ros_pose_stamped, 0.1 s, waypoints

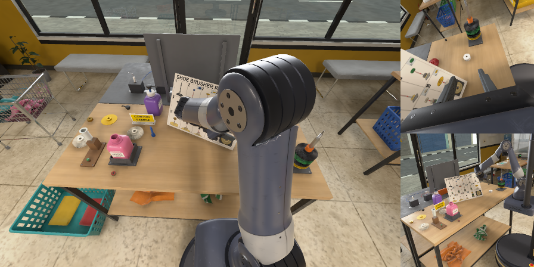R 461 55 227, 18 -72 -67, -98 -17 -9, 52. Base. Head 2 50. Camera 18 157 733, 65 3 -76, 4 -100 0
pose: {position: {x: 0.4605, y: 0.0548, z: 0.2271}, orientation: {x: 0.686, y: -0.603, z: 0.336, w: 0.230}}
gripper: {position: 0.0525}
base: {forward: 0.0000, left: 0.0000, turn_left: 0.000}
head: {pan: 0.041, tilt: 0.865}

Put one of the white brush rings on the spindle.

pose: {position: {x: 0.4451, y: 0.0999, z: 0.2191}, orientation: {x: 0.676, y: -0.616, z: 0.299, w: 0.272}}
base: {forward: 0.0003, left: 0.0000, turn_left: 0.001}
head: {pan: 0.052, tilt: 0.866}
